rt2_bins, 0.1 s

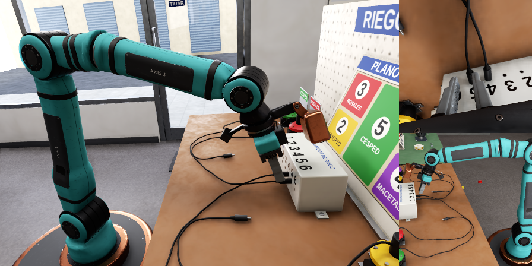R 705 -242 72, 33 -4 -94, 9 100 0, 23. Camera 531 -771 425, -1 92 -40, 100 -2 -8

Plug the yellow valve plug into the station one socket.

0 115 120 129 128 128 126 203
